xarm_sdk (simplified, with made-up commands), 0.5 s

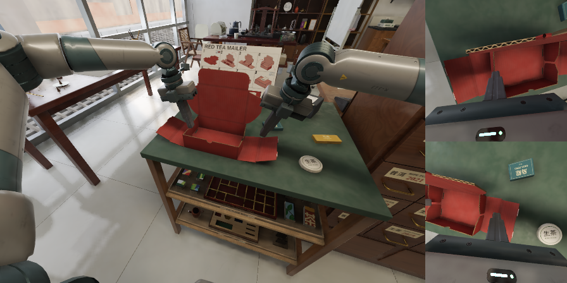R 619 -60 85, 23 22 -95, -5 -97 -24, 0. L 643 223 62, 4 -24 -97, -12 -97 23, 0. Base. Head 13 41. Camera 137 19 432, 74 17 -65, 22 -98 0
right.set_servo_cartesian([619.0, -60.1, 85.2, -165.7, -12.1, -6.2])
right.set_gripper_position(0)
left.set_servo_cartesian([642.6, 223.5, 61.7, 166.7, -4.0, -6.1])
left.set_gripper_position(0)
base.move(0.0, 0.0, 0.0)
head.move(12.6, 40.5)

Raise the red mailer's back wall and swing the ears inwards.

right.set_servo_cartesian([600.3, -140.0, 60.4, -164.4, -11.8, -6.4])
left.set_servo_cartesian([642.6, 223.0, 56.8, 166.9, -3.7, -6.1])
left.set_gripper_position(2)
base.move(0.1, 0.0, 0.0)
head.move(12.7, 40.6)
